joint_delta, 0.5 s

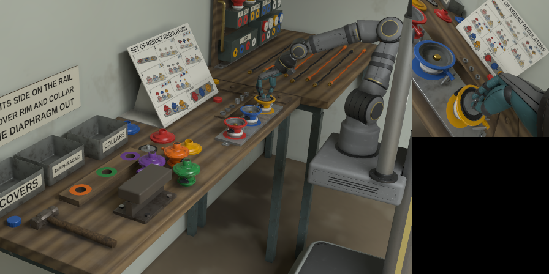R joints 116 33 110 129 -37 30 7, 429 -61 71, 0 0 -100, 99 14 0, 4, tips 13 30 104, 20 45 106, 5 48 105. Torso joints 405. Base. Camera -238 1887 850, 38 -82 -42, -90 -44 4

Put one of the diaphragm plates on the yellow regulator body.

R501512520470509541492507t500496500i500506501m500504500 B500500500
